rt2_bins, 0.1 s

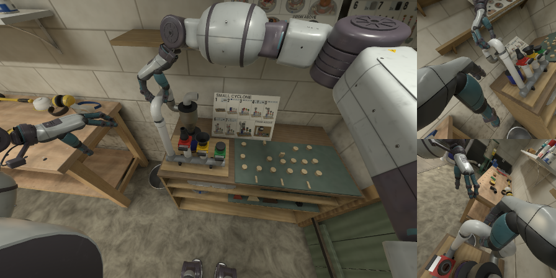R 606 275 425, -4 1 -100, 1 100 1, 33, tips 22 30 153, 30 83 155, 6 84 155. L 444 482 335, 36 -20 -91, -79 45 -41, 119, tips 21 14 152, 30 -130 154, 6 -130 154. Base. Camera 121 8 754, 65 7 -75, 11 -99 0

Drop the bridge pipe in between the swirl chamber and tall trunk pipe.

0 128 128 126 128 128 128 217 128 128 128 128 128 128 128 128 128 128 128 128 128 128 128 0 128 128 128 128 128 128 128 128 128 128 128 128
